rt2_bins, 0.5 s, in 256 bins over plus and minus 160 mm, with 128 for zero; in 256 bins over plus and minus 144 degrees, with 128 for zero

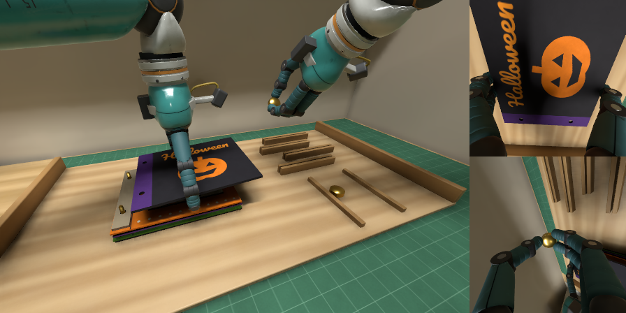R 533 -234 152, 72 15 -68, -69 22 -69, 14, tips 0 -16 145, 12 14 146, -12 16 146. L 485 -37 57, 1 -4 -100, -100 -2 -1, 126, tips 0 85 139, 12 -84 140, -12 -84 140. Base. Head -19 30. Camera 193 -29 246, 82 -28 -50, -32 -95 0

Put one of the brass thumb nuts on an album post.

0 128 128 128 128 128 128 255 128 128 128 128 128 128 128 128 128 129 150 121 128 128 128 0 128 128 128 128 128 128 128 128 128 128 128 128 128 128
